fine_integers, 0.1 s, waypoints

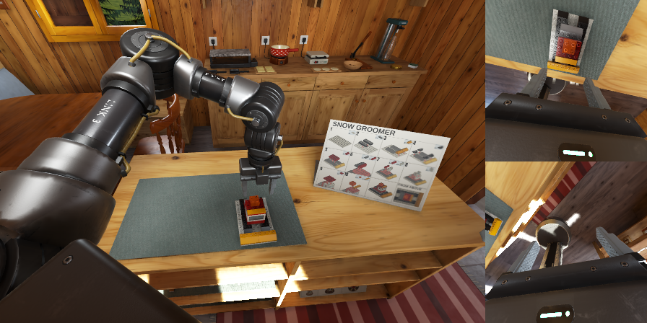R 460 -305 381, 0 0 -100, 0 -100 0, 110. L 497 183 213, 0 0 -100, 56 -83 0, 71. Base. Head 28 42. Camera 124 39 691, 66 35 -67, 47 -88 0
45977,-30548,38127,-31415,3,9,11000,49699,18324,21272,30047,9168,-15,7101,0,0,0,4882,7321

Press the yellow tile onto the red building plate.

done
